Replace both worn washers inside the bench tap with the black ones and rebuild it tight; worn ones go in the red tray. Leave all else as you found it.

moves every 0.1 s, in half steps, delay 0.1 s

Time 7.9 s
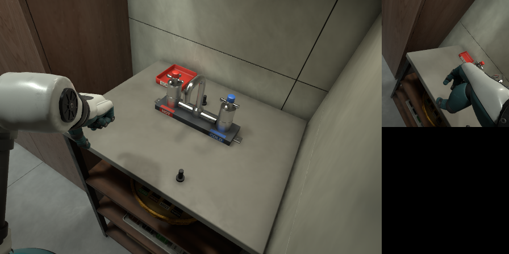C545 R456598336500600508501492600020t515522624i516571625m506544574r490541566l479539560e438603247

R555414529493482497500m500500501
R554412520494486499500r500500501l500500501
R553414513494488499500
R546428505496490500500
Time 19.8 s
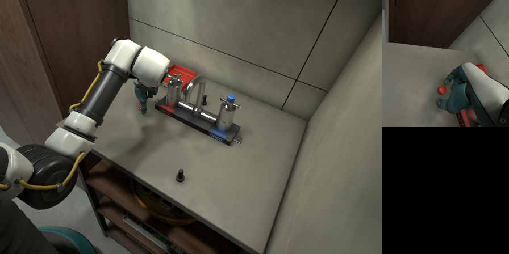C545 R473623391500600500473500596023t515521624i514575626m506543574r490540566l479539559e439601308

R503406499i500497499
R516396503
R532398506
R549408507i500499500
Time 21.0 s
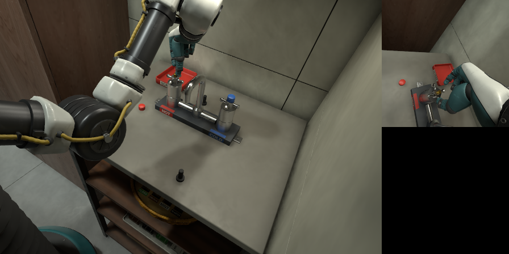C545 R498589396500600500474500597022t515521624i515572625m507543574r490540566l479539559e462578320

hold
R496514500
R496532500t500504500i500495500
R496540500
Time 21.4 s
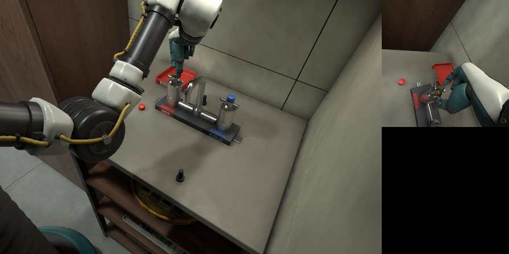C545 R497592396500600500474500597021t515521624i515572625m507543574r490540566l479539559e461579320

R496532498t500504500i500494500
R496520498t500504500i500494500
Rt500504500i500494500
Rt500504500i501494500
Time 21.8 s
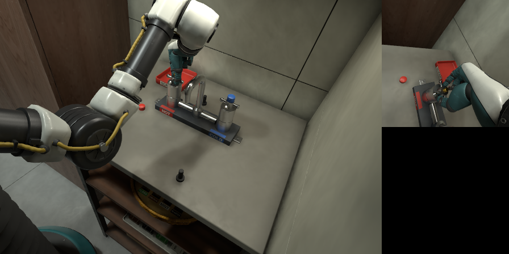C545 R497598396500600500475500597012t515527624i515565626m507543574r490540566l479539559e460582318

Rt500504500i501494500
Rt500502500i500496499
Rt501509498i501490497m500500498r500500498l500500499
Rt502516495i503485494m500500497r500500497l501500497
Rt502517495i503483494m500500497
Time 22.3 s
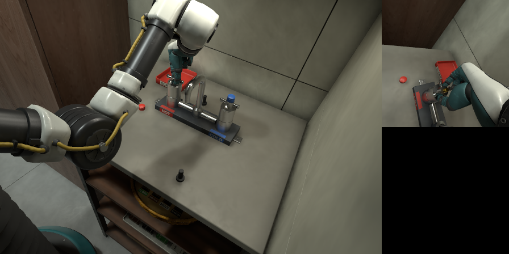C545 R497598396500600500475500597009t515528625i515562626m507543574r490540565l479539559e460582318

Rt502518495i503482494m500500497r500500497l501501497
R496482498m500500497r500500497
R496460498m500500497l500500498
R498436499m500500497r500500497l500500498
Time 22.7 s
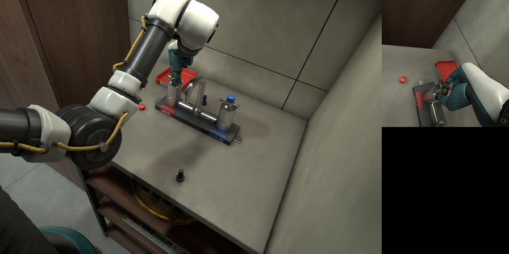C545 R497597396500600500475500597008t515530624i516561626m507544570r490540561l479540555e460582318

R496422498
R489434491m500500497r500501497l500501498
R477462474
R463500457m500500497r499501498l500501498
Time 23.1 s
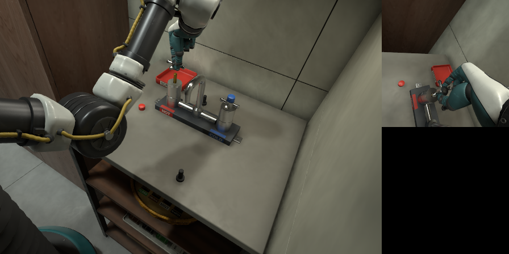C545 R497584395500600501475500597008t515529624i516561626m507544566r491541558l479540553e462577321

R451534443
R450562440
R454578446m500501499r500502499
R464588457
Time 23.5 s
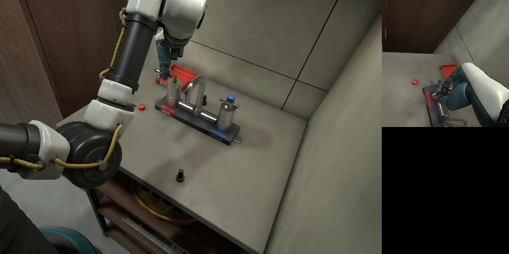C545 R489590385501600501475500597008t515529624i516561626m507544564r490541557l478541551e461588309

R470596469
R479596477
R486586487
R493566492498502499500
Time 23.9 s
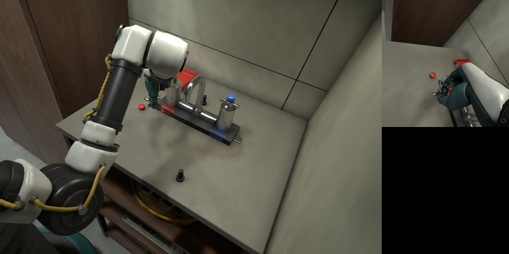C545 R483610378500600500475500597008t515529624i516561626m507545563r490543556l478541551e454598295

R495546496
R498528499
R497520501
R497512501503498499500t501509497i501491497
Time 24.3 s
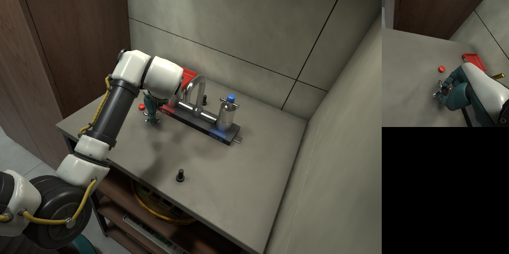C545 R482621377500600499475501597008t515529624i516561626m507545563r490543556l478541551e451601292

R498506499500496500500t501500500i500499500
R499498497500494500500t500498500i500502500
R498496499t500496500i500504500
Rt500491499i500511499m500500502r500499502l500499501
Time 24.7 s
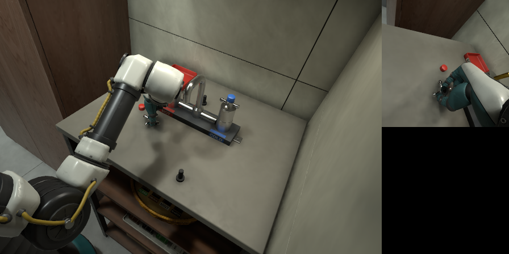C545 R482624377500600500473500596011t515527625i515562626m507545563r490543556l478541551e450601292

Rt500492500m500497504r500497503l501497503
Rt500497500i500506500m500498507r500499505l500498505
R496492498m499499507r500499503l500499503
R496472498t500502500m499501506r500500502l500500502
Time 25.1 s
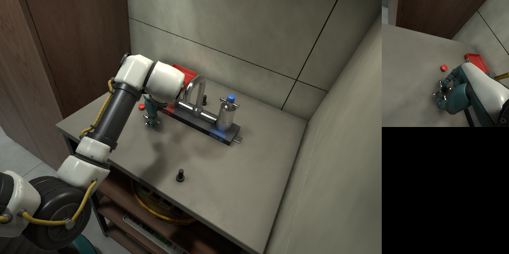C545 R482624377500600500472500596023t515520624i515572625m507542567r490541559l479539554e451601292

R498448499m500501504r500500502l501500502
R502422501r500500502
R504404502i500498500r500499505l500500503
R512394503500498500500t500507499i500492498r500499503l500500502
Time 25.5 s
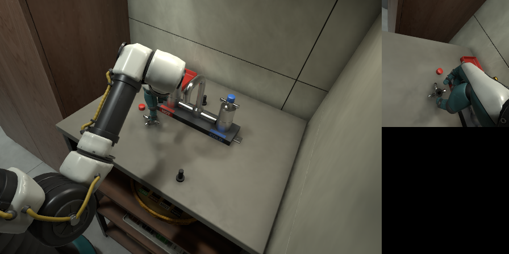C545 R482615377500600500472500596021t515521624i515573626m506543573r490541562l479539557e453599293

R520392505t500501500i500498500r500500503l500500502
R531398503t500509498i500491498m500500499r500500499l501500500
R540402503t500498501i500503501m500500501r500500501l500500501
R554406503500498500500
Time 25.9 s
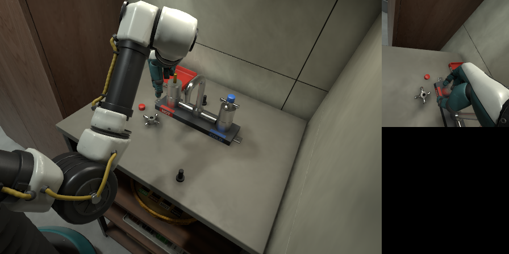C545 R487594378500600500472500596015t515526624i515567625m507543573r490540566l479539559e463590300

R564416500r500500501
R577430495
R585444492
R594462488501502498500
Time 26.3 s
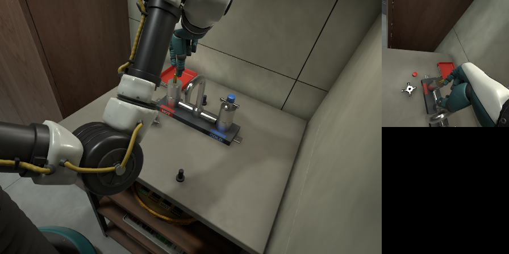C545 R500577378500600500471500596018t515523625i516570626m507543574r490540566l478539560e473577305

R599480486
R598504483501502498500
R593522483500502500500
R584544485500504500500
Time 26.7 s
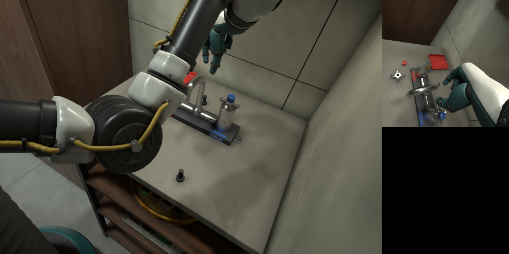C545 R521573376500600500472500596019t515523625i516570626m507543574r490540566l478539560e480565307

R568556487501506498500
R542558490
R519546493499504497500
R502526496499502497500
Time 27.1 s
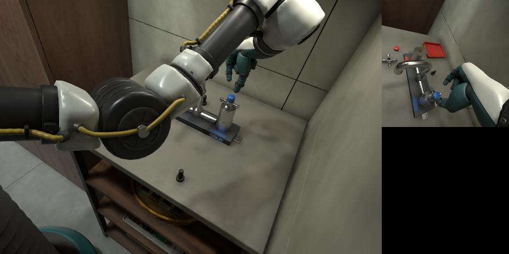C545 R535584373499600500474499597019t515523625i516570626m507543574r490540566l478539560e481559309

hold
R496496500
hold
hold
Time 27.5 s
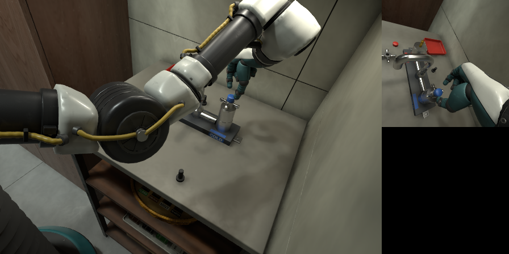C545 R536588373500600500475500597019t515523625i516570626m507543574r490540566l478539560e481561308

R496508498
R495520498t500508500i500494500
R495526498
R496520498t500507500i500494500
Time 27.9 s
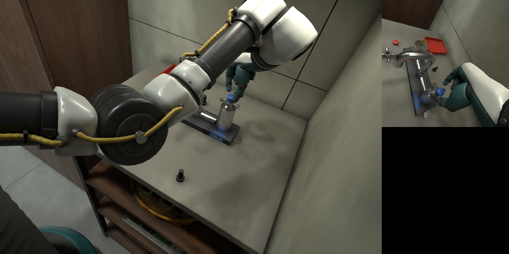C545 R536591373500600500475500597014t515527625i516568626m507543574r490540566l478539560e481562308

R496510498i500494500
Rt500501499i500494499
hold
Rt501519494i502483494m500500498r500500498l501501499
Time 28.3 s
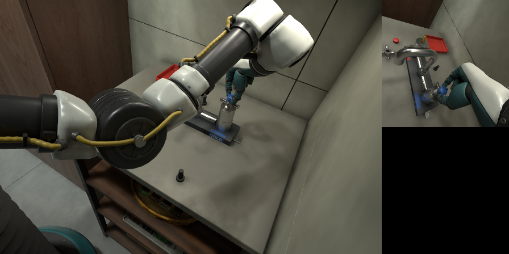C545 R536593373500600500475500597008t515529625i515562626m507543574r490540566l478539560e480563307

Rt504536485i506470485m500500497r500500497l501500497
Rt506546475i509460475m500500497r500500497l501500497
Rm500500497r500500497l501500497
Rm500500497r500500497l501500497
Rt506543476m500500497r500500497
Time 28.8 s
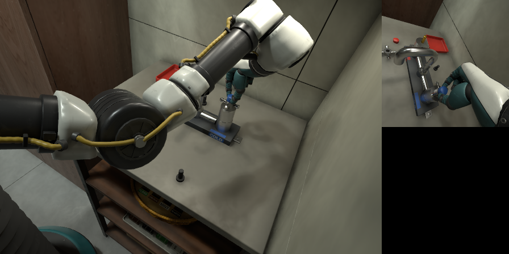C545 R536594373500600500475500597005t515532624i516560625m507543571r490540563l479539557e480563307

Rm500500497r500500497l500500498
hold
R496486500m500500497r500501497l500500498
R496478500
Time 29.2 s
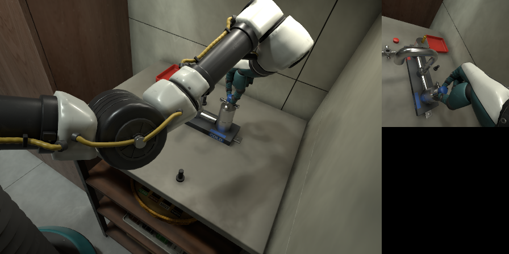C545 R536594373500600500475500597005t515532624i516561625m507544567r491540559l479539554e480563307

R496472500m500500497l500501498
R496474498
R496476498i509458474m500501498r499501499l500501499
R497478497
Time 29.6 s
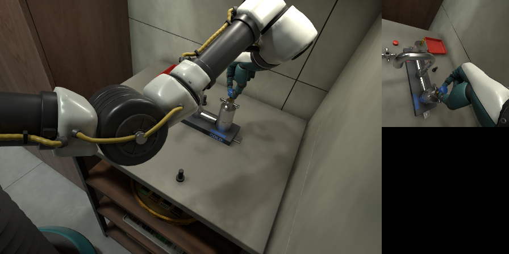C545 R536589373500600500475500597004t515534624i515562625m507544564r491541557l479540552e481562308

R497486497
Rt506541478r500502499l500501499
R496496498
hold
hold
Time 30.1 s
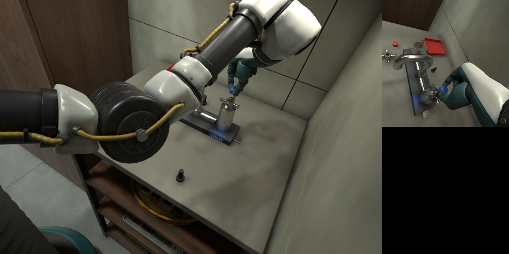C545 R536587373500600500475500597004t515534624i516562625m507545563r490543556l478541551e481561308

hold
hold
R495496498
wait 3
R475498488t505534484i507462480m500500499
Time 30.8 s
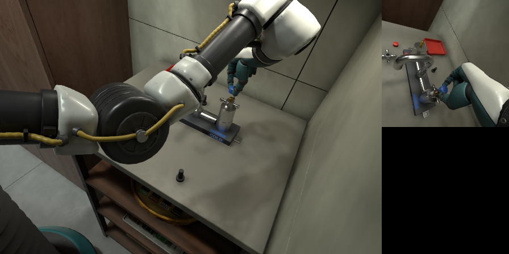C545 R536587373500600500475500597004t515535624i516563625m507545563r490543556l478541551e481561308

R453502472t504528488i506467485
R443514447t504525490i505471487
R450526427t503524491i504475489
R470548421501500503500t503522492i504477491
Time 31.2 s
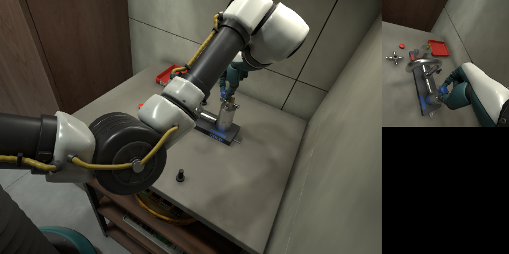C545 R529589368501600500475500597005t515533624i516561625m507545562r490543556l478541551e481569297

R495568425t503521493i503478492
R511586441t504520493i501479492
R516592459t504519494i501480492
R511590476t504519494
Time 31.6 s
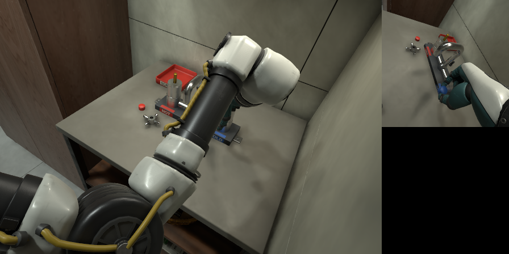C545 R527603353500600500475500597006t515532624i518561626m507545562r490543556l478541551e483573274

R506580487t503519494i502481493
R501560494t502519494i502482493
R499538497
R498524499i503483494
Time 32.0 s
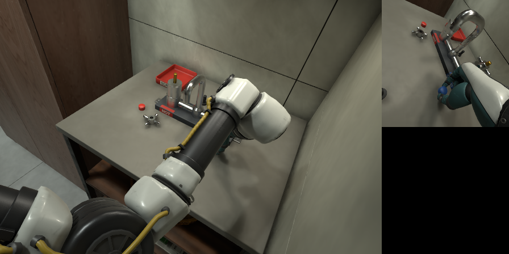C545 R529620349499600500475500597006t516531625i515561625m507545562r490543556l478541551e480577272

R498518499t501514496i502487496
R498508499500498500500t501505499i501496499
R498500499500496500500t500499500i500501500
Rt500497500i500503500
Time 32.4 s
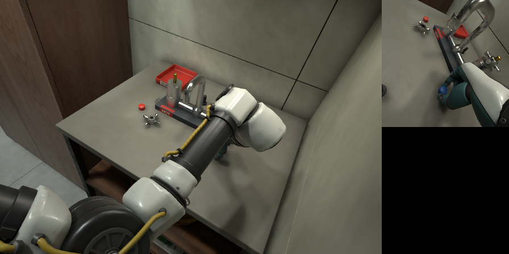C545 R529624349499600500475500597007t516531625i515561626m507545562r490543556l478541551e479579274

Rt500495500i500504500
Rt499491500i499509500m500499505r500498504l500499501
Rt499491499i499509499m500499506r500499504l500498505
Rt499493499i499508499m499500506r500498507l500499504
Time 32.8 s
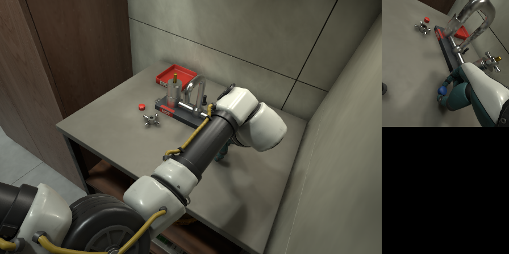C545 R529624349499600500473500596014t516526625i515566626m507544563r490542557l478541551e479579274

R496496500501498498500i500503500m499500506l501499506
R496480498t500500501i500500501m499500506r500500503
R496458498m500499504r500500502l501499504
R498432499t500502500i500498500m500500502r500500502l500500502
